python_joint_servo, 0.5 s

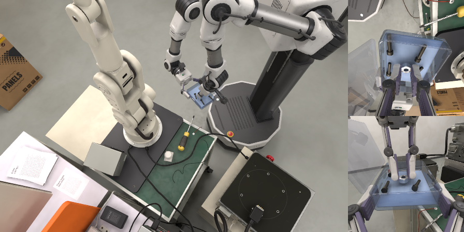R joints 78 -16 63 83 -88 15, 444 106 172, -37 93 -1, 93 37 0, 87. L joints 117 -16 127 -41 31 -6, 428 133 194, 16 -27 -95, 87 50 0, 15. Torso joints 785. Camera 645 680 1174, -5 -43 -90, -97 23 -5
right.servo_j([1.360, -0.281, 1.098, 1.453, -1.534, 0.270])
right.gripper.move(0.087)
left.servo_j([2.051, -0.275, 2.218, -0.721, 0.535, -0.103])
left.gripper.move(0.015)
torso.move(0.785)

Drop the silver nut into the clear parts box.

right.servo_j([1.359, -0.281, 1.097, 1.453, -1.536, 0.271])
right.gripper.move(0.070)
left.servo_j([2.044, -0.272, 2.216, -0.715, 0.536, -0.110])
left.gripper.move(0.030)
